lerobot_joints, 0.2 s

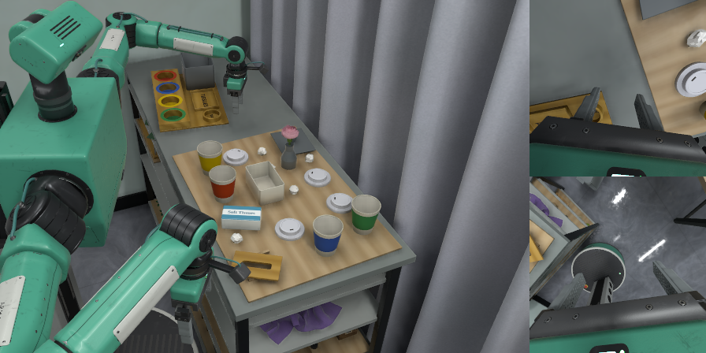R joints 121 85 -101 136 -74 102 -114, 356 -372 259, -1 0 -100, -23 -97 0, 110. L joints 86 94 -93 104 88 -82 -2, 431 608 104, 0 1 -100, -21 -98 -1, 56. Torso joints 624. Base. Camera 450 -998 1080, 4 78 -63, 100 -4 1
{"right_j1.pos": 121.0, "right_j2.pos": 85.0, "right_j3.pos": -101.4, "right_j4.pos": 135.9, "right_j5.pos": -73.6, "right_j6.pos": 101.8, "right_j7.pos": -114.4, "right_grip.pos": 100, "left_j1.pos": 85.7, "left_j2.pos": 93.6, "left_j3.pos": -93.5, "left_j4.pos": 103.6, "left_j5.pos": 87.8, "left_j6.pos": -82.5, "left_j7.pos": -1.9, "left_grip.pos": 51, "t1.pos": 624.2, "forward.pos": 0.0, "left.pos": 0.0, "turn_left.pos": 0.0}

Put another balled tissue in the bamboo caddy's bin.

{"right_j1.pos": 121.0, "right_j2.pos": 85.0, "right_j3.pos": -101.4, "right_j4.pos": 135.9, "right_j5.pos": -73.6, "right_j6.pos": 101.8, "right_j7.pos": -114.4, "right_grip.pos": 100, "left_j1.pos": 84.4, "left_j2.pos": 88.7, "left_j3.pos": -92.9, "left_j4.pos": 106.1, "left_j5.pos": 87.1, "left_j6.pos": -81.8, "left_j7.pos": 5.4, "left_grip.pos": 51, "t1.pos": 624.2, "forward.pos": 0.0, "left.pos": 0.0, "turn_left.pos": 0.0}
